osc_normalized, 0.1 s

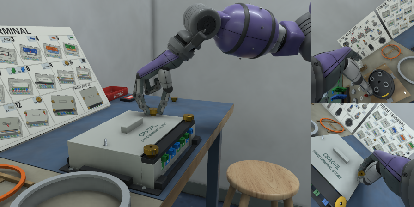R 422 -157 73, 0 1 -100, 97 26 0, 15, tips 15 31 124, 24 60 126, 6 62 125, -10 42 56. L 412 353 255, 0 0 -100, -100 0 0, 96, tips 15 12 123, 21 -106 124, 4 -106 125, -13 -107 122. Base. Camera 156 400 245, 41 -88 -25, -91 -42 -1

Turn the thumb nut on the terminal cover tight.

[0.000, 0.000, 0.000, -0.001, -0.005, -0.246, 0.99, -0.004, -0.030, 0.006, 0.004, 0.016, 0.004, 0.001, 0.015, 0.006, 0.000, 0.000, 0.000, 0.000, 0.000, 0.000, 0.000, 0.000, 0.000, -1.00, 0.000, 0.000, 0.000, 0.000, 0.000, 0.000, 0.000, 0.000, 0.000, 0.000, 0.000, 0.000, 0.000, 0.000, 0.000]
